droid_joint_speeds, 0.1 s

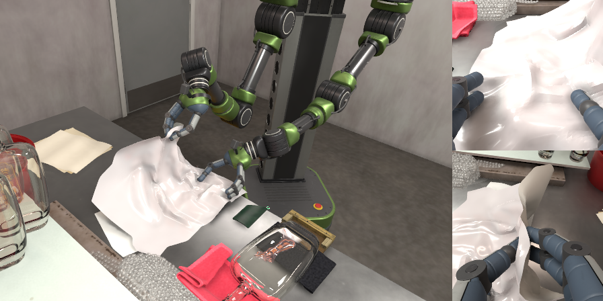R joints 45 26 118 38 -100 83, 545 -599 927, 52 -56 -65, -62 -77 17, 0, tips 0 -7 146, 12 4 148, -12 2 146. L joints -50 49 36 64 -40 28, 590 -469 777, 65 -65 -38, -73 -68 -9, 97, tips 0 58 146, 12 -56 147, -12 -57 147. Torso joints 412. Camera 1350 -570 1403, -83 13 -55, 11 99 7

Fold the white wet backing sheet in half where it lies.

[-0.36, 0.30, -0.16, -0.48, -0.44, 0.20, 1.00, 0.000, 0.000, 0.000, 0.000, 0.000, 0.000, 0.000, 0.000, 0.000, -0.04, -0.06, 0.10, -0.22, 0.07, 0.20, 0.22, 0.000, 0.000, -0.010, 0.000, 0.000, 0.000, 0.000, 0.000, 0.000, 0.001]
